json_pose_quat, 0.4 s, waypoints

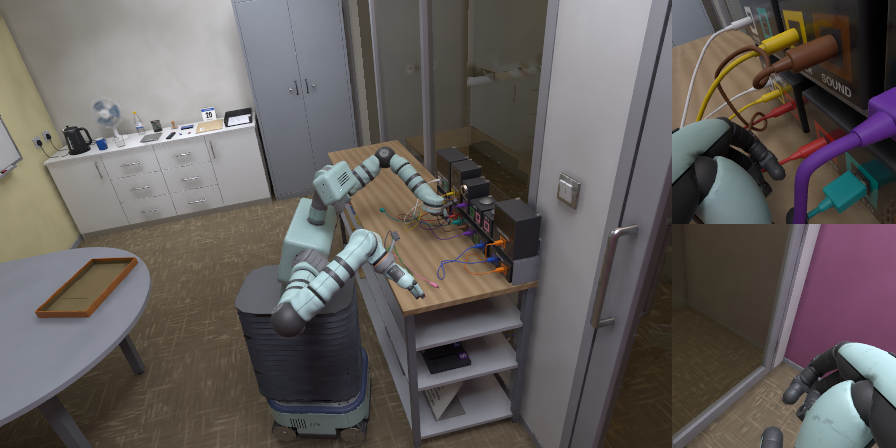R 472 -403 242, 46 24 -85, 47 -88 0, 13, tips 14 21 90, 14 57 91, 5 37 62. L 625 311 55, 48 13 -87, 26 -97 0, 16, tips 14 -19 90, 14 -58 91, 6 -36 62. Base. Camera 451 -1340 1013, -17 86 -49, 98 11 -13
{"right": {"position": [0.472, -0.403, 0.242], "rotation": [0.065, -0.933, -0.236, -0.263], "gripper": 0.013, "thumb": [0.014, 0.021, 0.090], "index": [0.014, 0.057, 0.091], "middle": [0.005, 0.037, 0.062]}, "left": {"position": [0.625, 0.311, 0.055], "rotation": [0.034, -0.958, -0.127, -0.253], "gripper": 0.016, "thumb": [0.014, -0.019, 0.090], "index": [0.014, -0.058, 0.091], "middle": [0.006, -0.036, 0.062]}, "base": [0.000, 0.000, 0.000]}

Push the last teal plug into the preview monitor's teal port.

{"right": {"thumb": [0.014, 0.022, 0.090], "index": [0.014, 0.058, 0.091]}, "left": {"position": [0.630, 0.312, 0.049], "rotation": [0.037, -0.954, -0.135, -0.265], "gripper": 0.000, "thumb": [0.016, -0.036, 0.085], "index": [0.017, -0.040, 0.084], "middle": [0.006, -0.036, 0.061]}}
